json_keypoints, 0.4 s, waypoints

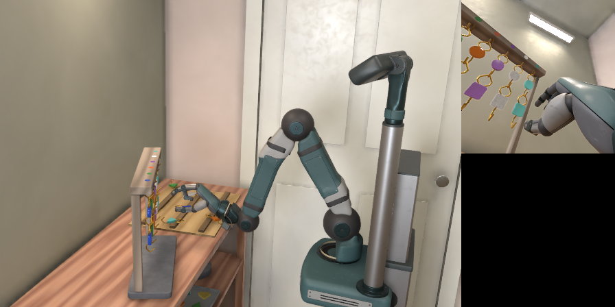R 574 108 159, 91 33 -27, 34 -18 92, 22, tips 15 21 125, 16 72 126, 6 44 74. Base. Camera -97 1491 798, 32 -90 -30, -94 -34 3
{"arm": {"points": [465.2, 69.2, 190.7, 567.0, 112.2, 139.5, 581.1, 104.6, 178.1], "thumb": [15.0, 21.1, 124.8], "index": [15.5, 72.3, 125.7], "middle": [6.1, 43.5, 73.9]}, "base": [0.0, 0.0, 0.000]}

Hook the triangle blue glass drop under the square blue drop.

{"arm": {"points": [529.4, -7.0, 207.8, 595.2, 5.3, 106.1, 625.9, -1.2, 133.8], "thumb": [15.2, 20.7, 124.8], "index": [15.4, 72.1, 125.7], "middle": [6.1, 43.6, 73.9]}}
